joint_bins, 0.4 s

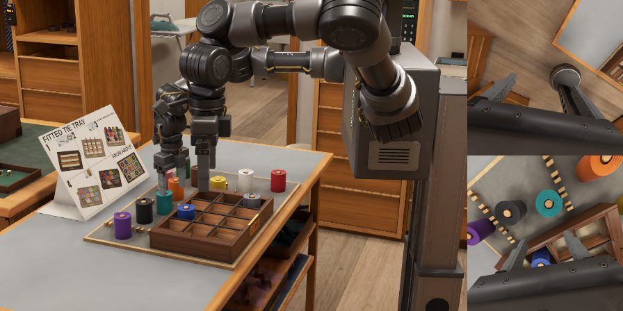R joints 90 17 -118 63 -65 12 -5, 631 -229 121, 0 0 -100, -58 -81 0, 72. L joints -22 136 22 103 -71 38 128, 450 473 445, 0 0 -100, 0 -100 0, 110. Torso joints 880. Base. Camera 328 1629 894, 6 -94 -34, -100 -6 0

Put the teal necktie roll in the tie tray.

123 120 111 75 133 157 91 168 128 128 128 128 128 128 128 255 128 128 128 128
